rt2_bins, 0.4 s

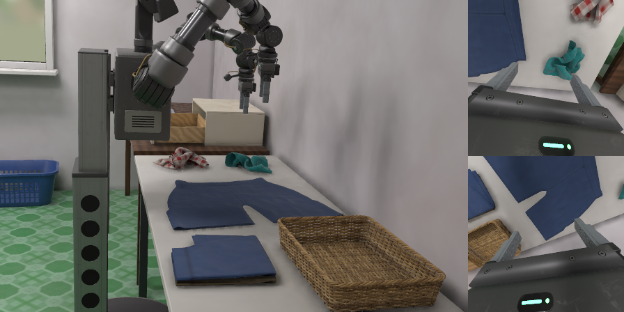R 470 -79 416, 0 4 -100, 17 98 4, 107. L 511 364 298, -1 0 -100, 10 100 0, 105. Base. Camera -51 -1882 666, 22 94 -24, 97 -22 6

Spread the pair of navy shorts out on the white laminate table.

0 143 121 111 139 125 83 14 129 119 119 128 127 102 19 128 128 128
